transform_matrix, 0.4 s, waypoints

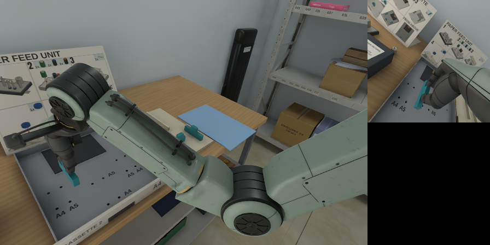R 435 555 121, 0 -1 -100, 88 47 -1, 12, tips 20 34 149, 21 76 150, 8 54 75, -14 52 68. Camera 13 434 507, 78 -31 -55, -30 -95 12
matrix: -0.470 0.883 -0.003 0.435 0.883 0.469 -0.012 0.555 -0.009 -0.008 -1.000 0.121; gripper: 0.012; thumb: 0.020 0.034 0.149; index: 0.021 0.076 0.150; middle: 0.008 0.054 0.075; ring: -0.014 0.052 0.068

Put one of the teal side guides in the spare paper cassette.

matrix: -0.471 0.882 -0.001 0.416 0.882 0.471 -0.003 0.600 -0.002 -0.003 -1.000 0.108; gripper: 0.000; thumb: 0.021 0.044 0.146; index: 0.022 0.066 0.148; middle: 0.008 0.053 0.076; ring: -0.014 0.051 0.068
